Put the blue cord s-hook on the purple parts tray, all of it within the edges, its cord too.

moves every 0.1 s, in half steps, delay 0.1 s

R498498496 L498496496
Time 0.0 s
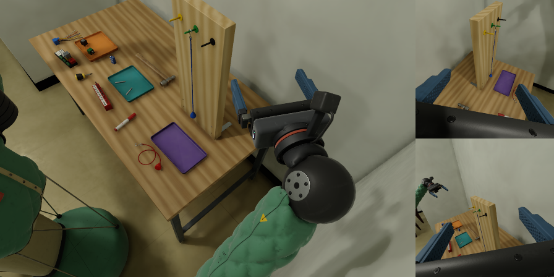C558 R530582336483507598598493518110e474675235 L401607490581550469455519413110e257656489

R491500504500502500500
R483504513497504501500
R463512533492510502500
R445520555488516504500
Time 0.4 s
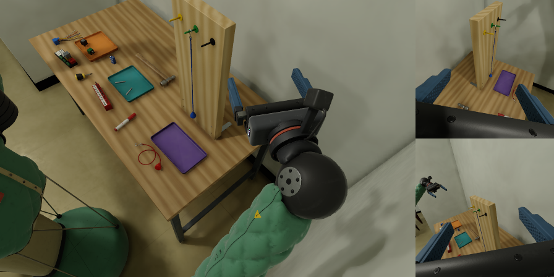C558 R528583338485508598599494516110e474676234 L401607490581550469455519413110e257655489

R433526567485520505500
R430528572484522507500
R431528573484522507500
R431530573485522505500e503482507
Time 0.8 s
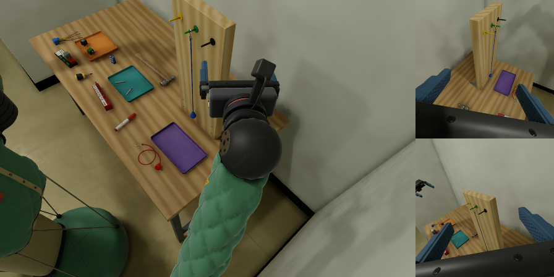C558 R515589353498519598600499502110e473676231 L401607490581550469455519413110e257655489

R434530572485524505500e504476512
R433530574485524505460e506468518
R435530575485524505460e506464528
R434530577485524505460e507462537
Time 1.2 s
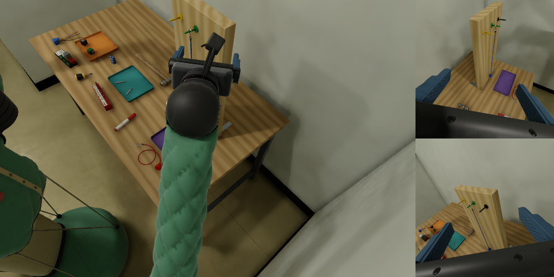C558 R502596369514529595599503485110e474671231 L401607490581550469455519413110e257656489

R438532574487524506500e507462542
R438532577488524504460
R443532577488524504474
R444532579488524504500
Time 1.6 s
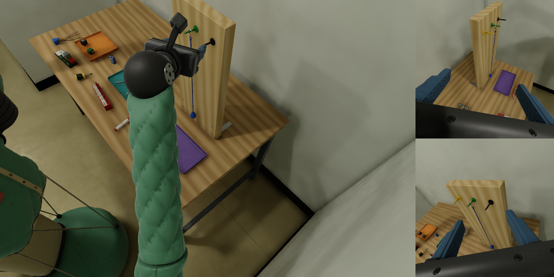C558 R489604388530539587594504466070e475660241 L401607490581550469455519413110e258656489

R446534580488524504500
R450536582488524504500
R455536585488526504500
R462538585489526503500
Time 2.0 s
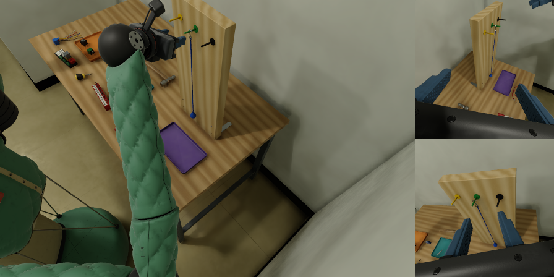C558 R481611404541547578587504452044e476653253 L401607490581550469455519413110e258656489

R472540586491526504500
R486544588491526504500
R501542583492524502500
R516536569493522500500
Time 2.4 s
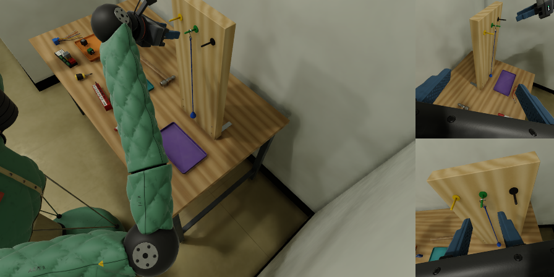C558 R477622425554554565576502435044e473645277 L401607490581550469455518413110e258655489

R523526550493518500500
R521516527496512500500
R513506510
R506500499500502500500
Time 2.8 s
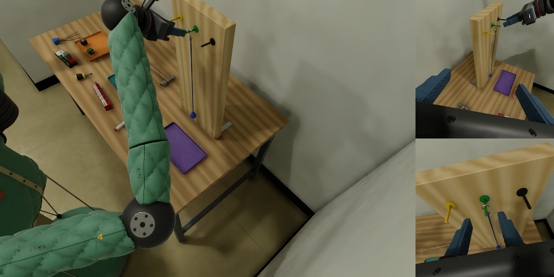C558 R482626432560556557569500428044e471643285 L401607490581550469455519413110e258655489

hold
R497496498
hold
hold
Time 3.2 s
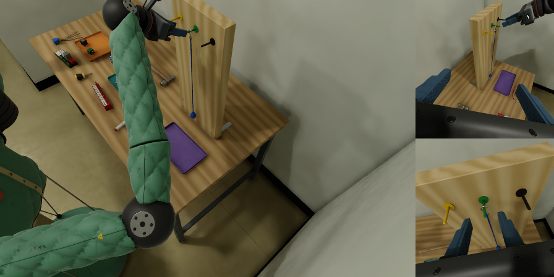C558 R482626432560556557569500428044e471643286 L401607490581550469455519413110e258655489

hold
R496494495 L498496496
hold
R496494495
hold
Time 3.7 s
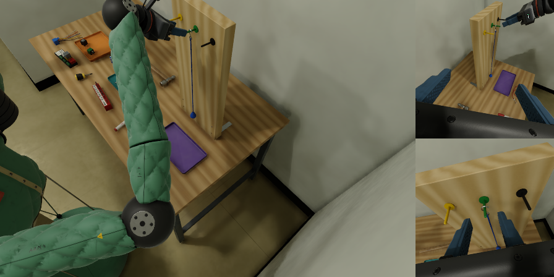C558 R482626432560556557569500428044e471643286 L401607490581550469455519413110e258655489

hold
R507506507
R518514516
R526524526
R530526528
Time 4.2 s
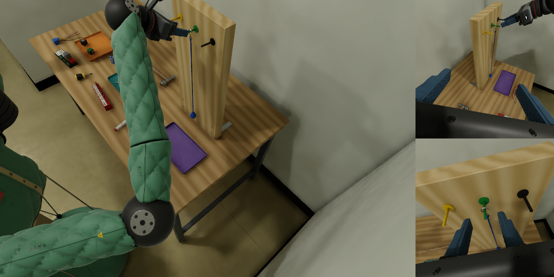C558 R484628434560556557569500428044e471644287 L401607490581550469455519413110e258655489

R526526526
R522518521
R513510513
R507506507503500499500
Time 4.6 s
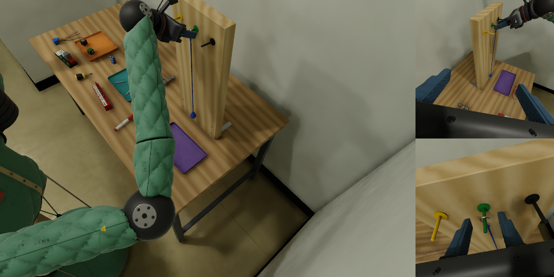C558 R490633440560556557569500428044e470647290 L401607490581550469455519413110e258655489

R503502502
hold
hold
R498496496500500500460
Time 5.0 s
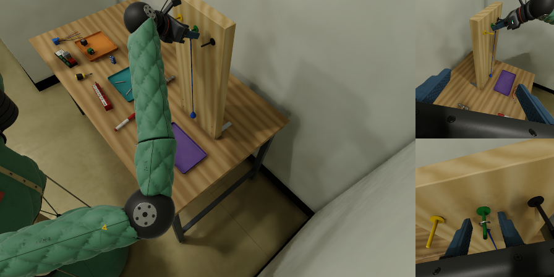C558 R492635441560555558569500428044e470648291 L401607490581550469455519413110e258655489

R498496496500500500460
R498496496500500500460
hold
R497496498500500500479
hold
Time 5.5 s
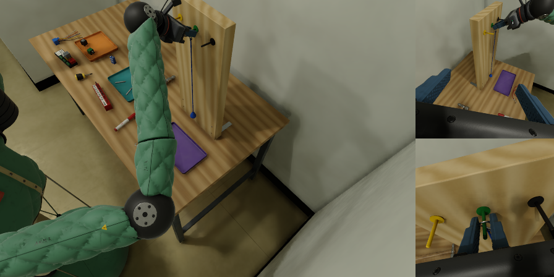C558 R492634441560556558569500428017e470648291 L401607490581550469455519413110e258655489

hold
hold
hold
hold
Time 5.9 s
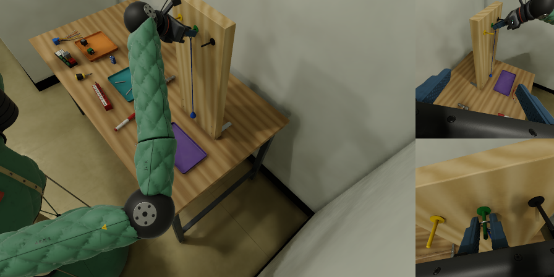C558 R492634441560556557569500428017e470648291 L401607490581550469455519413110e258655489

R496492495
R494490491
R486490484
R478490479
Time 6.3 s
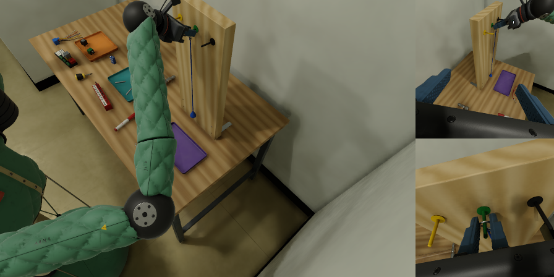C558 R491634440560556557569500428017e471647290 L401607490581550469455519413110e258655489

R468490471
R465494469
R465512469500498500500
R465530473499496502500
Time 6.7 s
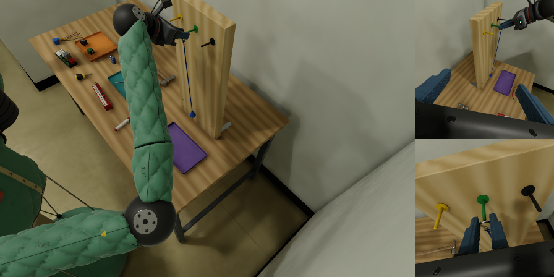C558 R485633435560555558569500428017e471647287 L401607490581550469455519413110e258655489

R465540476499494502500
R464542478497494501500
R465540481498494499500
R461540483499494502500
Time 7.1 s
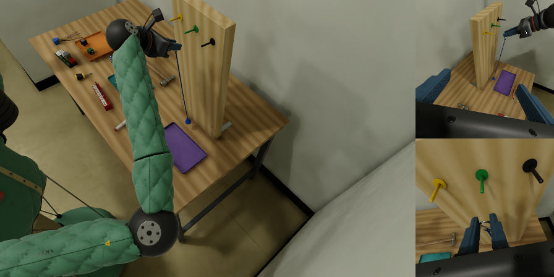C558 R478642431558556559572500430017e473652283 L401607490581550469455519413110e258655489

R460540485499492502500
R460540485
R462536486500494500500
R461532487500494500500
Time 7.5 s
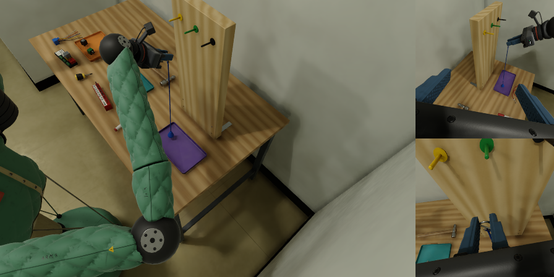C558 R470651429555557561575500434017e474658280 L401607490581550469455519413110e258655489

R469520490499494502500
R475512491499496502500
hold
R492500497
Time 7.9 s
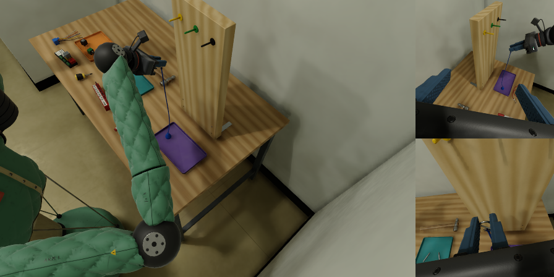C558 R465655427552558563577500436017e474662278 L401607490581550469455519413110e258655489

hold
hold
R507506493
R518520490500498500500
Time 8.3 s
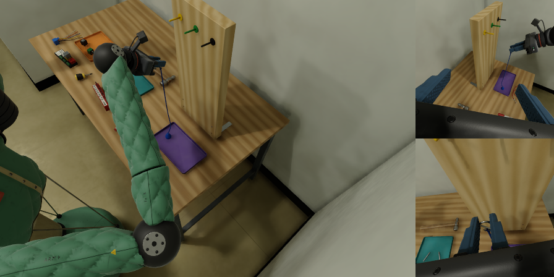C558 R465655427552558563577500436017e474662279 L401607490581550469455519413110e258655489

R537544483500496500500
R552566476
R558576470499496502500
R558578467497496501500
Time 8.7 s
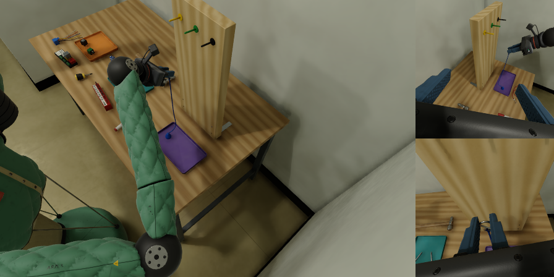C558 R473666424551558564578500438017e475669272 L401607490581550469455519413110e258655489

R555576464497496501500
R552576462500496500500
R548576457499496502500
R544578452499496502500e495542443
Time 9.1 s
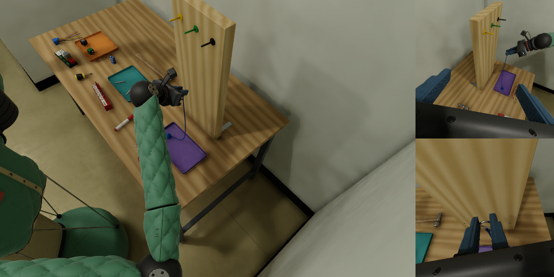C558 R485683417548559565580500440017e475680261 L401607490581550469455519413110e258656489

R539578444497496501500e494538437
R531576439497496501500
R521578435499496502500
R512576435499496502500
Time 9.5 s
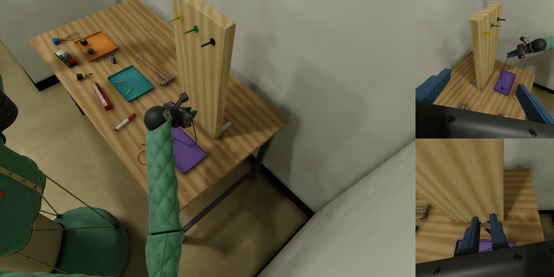C558 R492699405546561565582500443017e473688247 L401607490581550469455519413110e257655489

R501576434500496500500
R485576437500496500500e481542439
R465580450497496501500
R449574468497496501500
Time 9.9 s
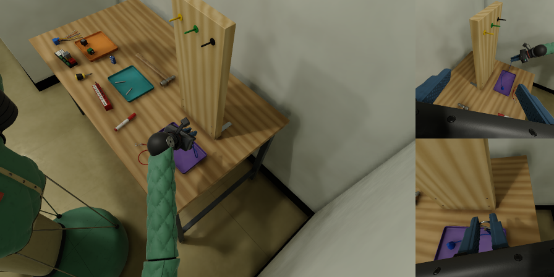C558 R490718392544561566584500445017e468700230 L401607490581550469455519413110e257655489

R437578487499496502500
R432580500499496502500e480556506
R432578515499494502500e483552524
R437576522497496501500e484550533
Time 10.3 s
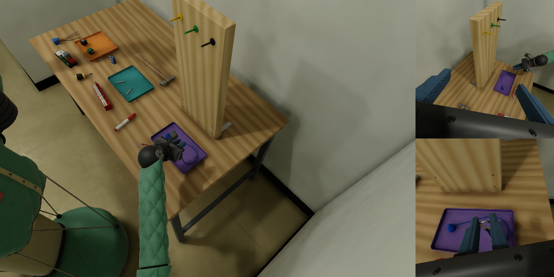C558 R477734392541562567585500448017e464712230 L401607490581550469455519413110e257655489

R442578533499496502500e481558542
R449576541499496502500e481554549
R464570546499496502500e484546553
R475564548498496499500e485540554
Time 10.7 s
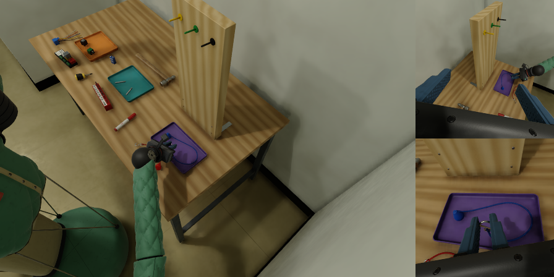C558 R467751400538564567587500450017e460722238 L401607490581550469455519413110e258655489

R487552544500496500500e488530549
R491542534e491522541
R496526521
R497514512
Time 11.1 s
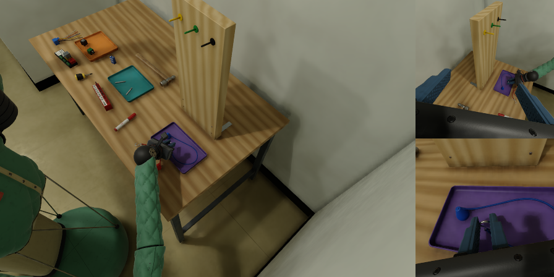C558 R466760408537564568588500452017e458727245 L401607490581550469455519413110e258655489

L498496496
hold
hold
R498498499498500499520
hold
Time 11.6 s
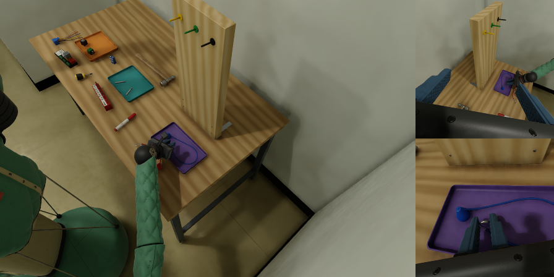C558 R466761409537564568588500452017e458728246 L401607490581550469455519413110e258655489

hold
hold
R497488493
R492474486
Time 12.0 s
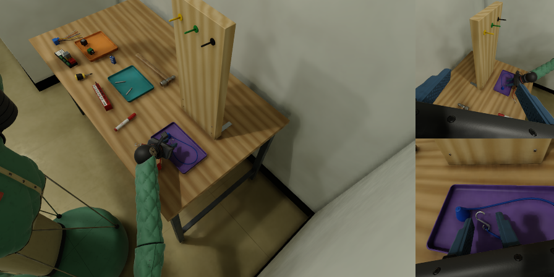C558 R466762409537564567588500452037e458728246 L401607490581550469455519413110e258655489

R486452473
R479430461e515470476
R476414452500500500533e521458470
R472404450e522454469
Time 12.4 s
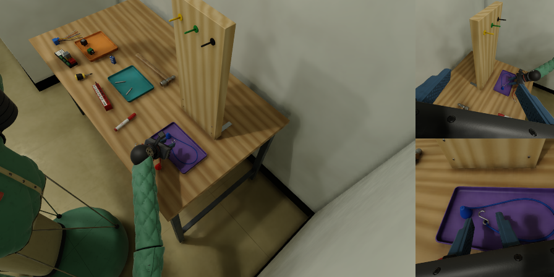C558 R463753404537564567588500452037e459725242 L401607490581550469455519413110e258655489

R473412453e518460471
R478428463e514464481
R486454473
R493476489
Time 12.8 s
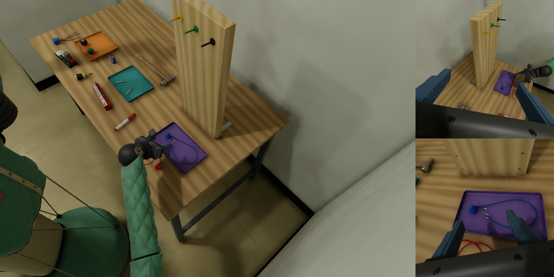C558 R458736395537564567588500452070e463716236 L401607490581550469455519413110e257655489

hold
hold
hold
hold
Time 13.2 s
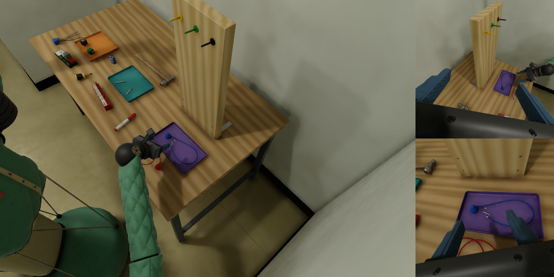C558 R458734394537564567588500452070e463715235 L401607490581550469455519413110e258655489

hold
hold
hold
hold
